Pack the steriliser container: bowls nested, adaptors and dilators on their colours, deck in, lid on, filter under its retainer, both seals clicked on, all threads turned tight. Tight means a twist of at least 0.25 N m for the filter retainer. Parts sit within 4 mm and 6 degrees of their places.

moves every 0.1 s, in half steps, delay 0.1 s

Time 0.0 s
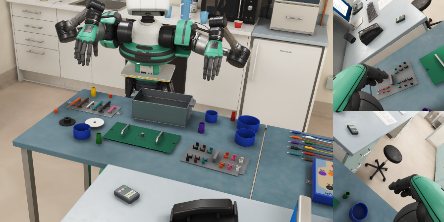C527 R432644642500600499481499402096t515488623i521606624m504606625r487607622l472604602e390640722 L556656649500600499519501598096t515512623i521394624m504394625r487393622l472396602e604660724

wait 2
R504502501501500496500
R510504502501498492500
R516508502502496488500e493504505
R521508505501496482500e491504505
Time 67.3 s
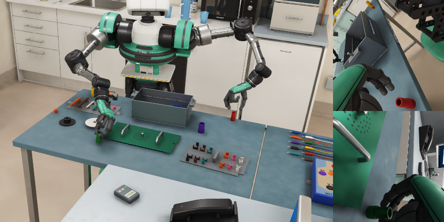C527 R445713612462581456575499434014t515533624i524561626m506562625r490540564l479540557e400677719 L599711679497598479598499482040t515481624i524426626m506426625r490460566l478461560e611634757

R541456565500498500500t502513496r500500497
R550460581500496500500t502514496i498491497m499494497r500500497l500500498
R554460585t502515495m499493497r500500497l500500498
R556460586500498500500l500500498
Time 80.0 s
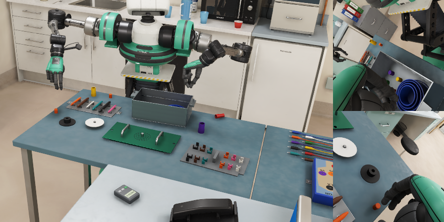C527 R386697687500600500507500400025t515527625i524567626m506566625r490540566l479539560e360645793 L541684676488598483582500442000t515458624i523450625m506450625r490460564l479461558e608658733

hold
Lt500499500i500498501m500502499r500500498
Lt500512503i502485504m498508490l500500499
Lt500529503i500467503m498513474r500500501l501500500
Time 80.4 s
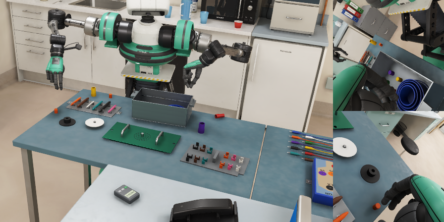C527 R386697688500600500507500400025t515527625i524567626m506566625r490540566l479539560e360645793 L541684676488598483582500442000t515461625i524444627m505452623r490460561l479461556e608658733

Lt498542500i494457499m501508458r500500502l500500502
Lt500538497i493466496m501498463l500500503
Lt501526496i495478495r500500502l500500503
Lt501513497i495490497r500500502l500500502
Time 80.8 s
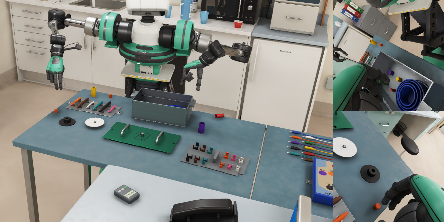C527 R386697687500600500507500400025t515527625i524567626m506566625r490540566l479539560e360645793 L541684676488598483582500442062t515506625i519399625m506458576r490460564l479461558e608658733

Lt500506498m500498498r500500502
Lm500499499
hold
Lt500499501
L502502500502496500500t500488502i500505502
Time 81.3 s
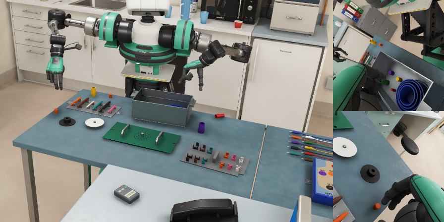C527 R386697687500600500507500400025t515527625i524567626m506566625r490540566l479539560e360645793 L541684676488598483582500442071t515512623i515395624m506456575r490460565l479461559e608658733

L506504501504488501500t500482502i500511502
L512508502508480499500i500511501
L516512504512472500500t500490500i500512500
L517514505514468500500t500490500i500510500
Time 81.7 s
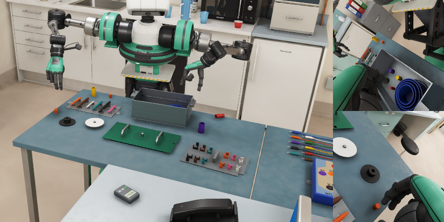C527 R386697687500600500507500400025t515527625i524567626m506566625r490540566l479539560e360645793 L543685676489598486587503452048t515495625i515407626m506456575r490460566l479461559e610652738

L518514503514466500500t500488500i500511500
L518514503514466502500t500489500i500511500
L520516503514466502500t500491500i500511500
L520514503514466500500t500493500i500511500
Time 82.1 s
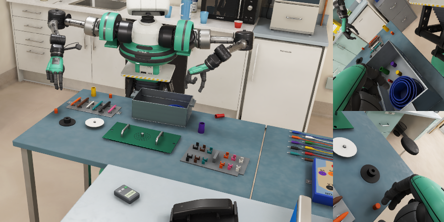C527 R386697687500600500507500400025t515527625i524567626m506566625r490540566l479539560e360645793 L547689677491599494597507476028t515482625i515421626m506456575r490460566l479461559e611640745

L520514503514464500500t500498499i500505499m500500499
L520516503514464500500i500503500m500500499
L520516503514466500500t500499500i500503500m500500501
L520516503516466500500t501493499i501508499m500500499r500500499l500500499
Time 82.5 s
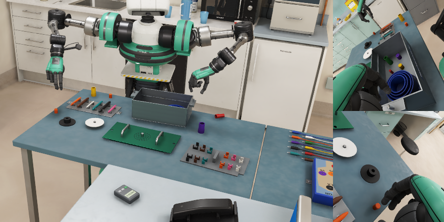C527 R386697687500600500507500400025t515527625i524567626m506566625r490540566l479539560e360645793 L551692678491600503600508503020t515478624i515429625m506456574r490460566l479461559e611633750

L520514503516466500500t500499500i500502500m500500501r500500501l501500500
L522516503514466500500t500498500i500503500m500499500l501500500
L522516503514464500500t499502500i499497500m500500501l500500501
L522516503514464500500t500501500e499490522
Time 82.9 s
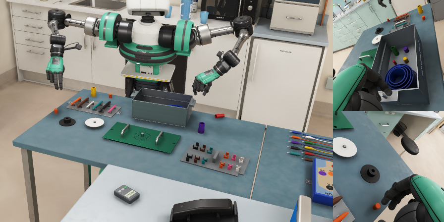C527 R386697687500600500507500400025t515527625i524567626m506566625r490540566l479539560e360645793 L555696679489599512596507529015t515475624i516433625m506456574r490460566l479461559e609628754

L520516503514466500500
L522516503514466502500e499496518
L522516503514464502500e501498522
L522516503512464504500e500500524
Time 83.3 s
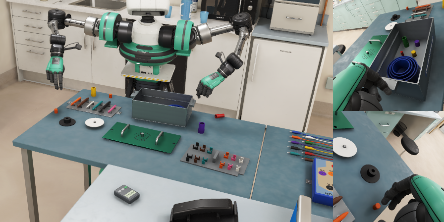C527 R386697687500600500507500400025t515527625i524567626m506566625r490540566l479539560e360645793 L560699680484597519585504553017t515476624i515431625m506456575r490460566l479461560e609627759

L523516506509466505500e500502526
L523516506509466507500e501508531
L523516506507464509500e503514535
L523518506506464511500e502516537
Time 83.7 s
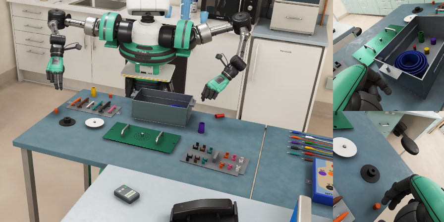C527 R386697687500600500507500400025t515527625i524567626m506566625r490540566l479539560e360645793 L564703682474594521567503574017t515476624i515431625m506456575r490460566l479461560e610629765

L523518506504466513500e502520537
L523518508504466513500e502524539
L523516508504466513500e500524540
L523516508504464513500e498524540
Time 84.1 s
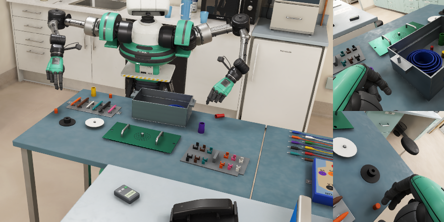C527 R386697687500600500507500400025t515527625i524567626m506566625r490540566l479539560e360645793 L569706683460590515545505589017t515476624i515431625m506456575r490460566l479461560e610634774

L523518508504464513500e496520538
L521516507502466514500e494520538
L521518507502466512500e494524542
L521518507504464513500e492520539
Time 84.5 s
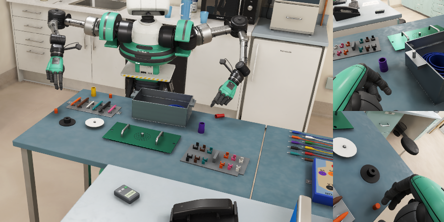C527 R386697688500600500507500400025t515527625i524567626m506566625r490540566l479539560e360645793 L573710684448585505520507598017t515476624i515431625m506456575r490460566l479461560e609639782

L523516508504466513500e491512531
L523518508504466513500e489512531
L521518507504464513500e489510529
L521518507504464513500
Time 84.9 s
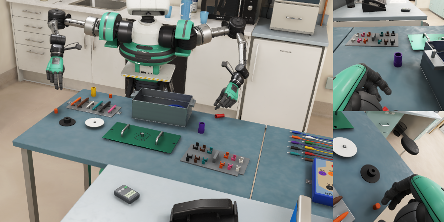C527 R386697688500600500507500400025t515527625i524567626m506566625r490540566l479539560e360645793 L578713685440580493494504600017t515476624i515431625m506456575r490460566l479461560e607641789

L521516509504466513500e490506527
L519518509504468513500e490508525
L519516507502468510500
L515514506503474509500
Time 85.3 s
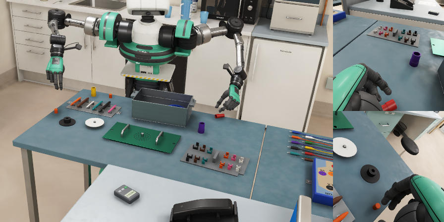C527 R386697688500600500507500400025t515527625i524567626m506566625r490540566l479539560e360645793 L582717686436574479469500595017t515476624i515431625m506456575r490460566l479461560e605642794

L509510505503482507500
L506504503501490504500
hold
L500500500500498500500
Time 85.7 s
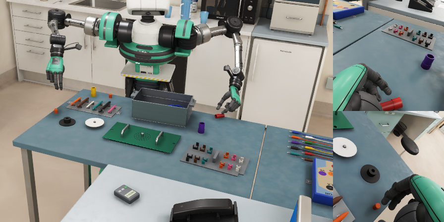C527 R386697687500600500507500400025t515527625i524567626m506566625r490540566l479539560e360644793 L584718687436572472457497590017t515476624i515431625m506456575r490460566l479461560e604642795

hold
hold
L500502498
L501512494496500499500
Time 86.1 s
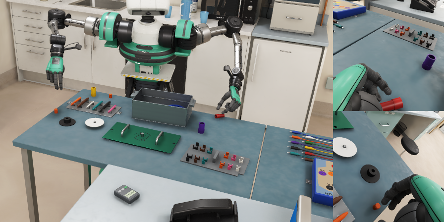C527 R386697687500600500507500400025t515527625i524567626m506566625r490540566l479539560e360644793 L584718687436572472457497590017t515476624i515431625m506456575r490460566l479461560e604642795

L501524492494500501500
L503530494
L500528498498498500500
L500516500
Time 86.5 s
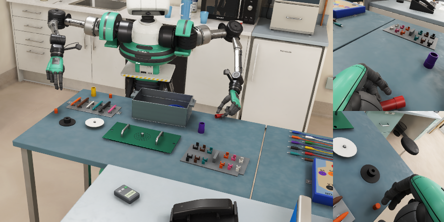C527 R386697687500600500507500400025t515527625i524567626m506566625r490540566l479539560e360644793 L584724685436571469456500590017t515476624i515431625m506456575r490460566l479461560e605649795

L500506500
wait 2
Lt500498500i500501500
Lt500496500i500504500
hold
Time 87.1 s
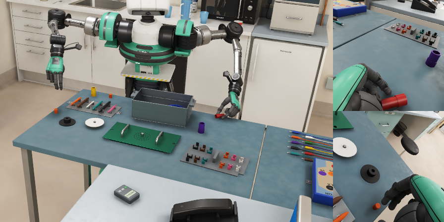C527 R386697687500600500507500400025t515527625i524567626m506566625r490540566l479539560e360644793 L584725685437571469456500590014t515474624i515432625m506457575r490460566l479461560e605649794

Lt500496500i500504500
Li500504500
Lt500497500i500504500
Lt499497500i500504500
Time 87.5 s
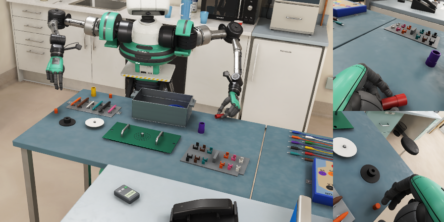C527 R386697687500600500507500400025t515527625i524567626m506566625r490540566l479539560e360644793 L584725685437571469456500590008t515470624i515437625m506457575r490460566l479461560e605649794

Lt499497500i500504500
Lt500497500i501504500
Lt500498499i500502499r500500499l500500499
Lt501494498i501506498m500500498r500499498l500500498
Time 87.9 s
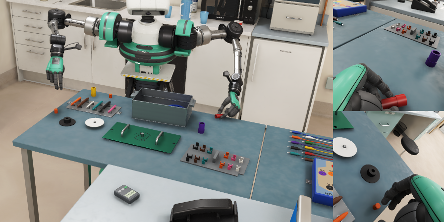C527 R386697687500600500507500400025t515527625i524567626m506566625r490540566l479539560e360644793 L584725685437571469456500590006t515469624i516439626m506457575r490460566l479461560e605649794

Lt501490497i501510497m500500497r500500497l501500497
Lt501490497m500500497r500500497
Lt501489497i502510497m500500497r500500497l501499497
Lm500500497r500500497
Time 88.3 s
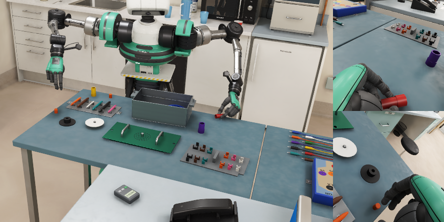C527 R386697687500600500507500400025t515527625i524567626m506566625r490540566l479539560e360644793 L584725685437571469456500590004t515468624i516440625m506456571r490460563l479461556e605649794

Lt501493498i501507498m500500497r500500497l500500498
Lt500496499i500504499m500500497r500500497l500500498
Lm500500497r500499498
Lt501496499l500499499e497508506
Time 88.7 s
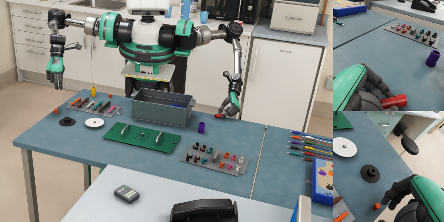C527 R386697687500600500507500400025t515527625i524567626m506566625r490540566l479539560e360644793 L584725685437571469456500590005t515468624i516439625m506456567r490460559l479460554e605649794

Lr499499500e494518511
L500500502e492524515
Le489530517
Le487536520
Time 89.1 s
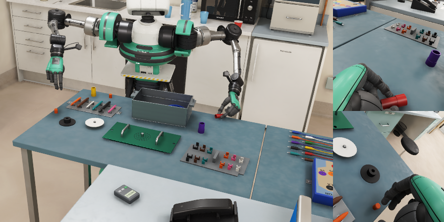C527 R386697687500600500507500400025t515527625i524567626m506566625r490540566l479539560e360645793 L584725685437571469456500590005t516468624i516439625m507456566r490459559l478459553e603654797

Le485542516
L503488496503500496500e495510507
L503474492505500491500e510464489
L502474486509500483500e522430465
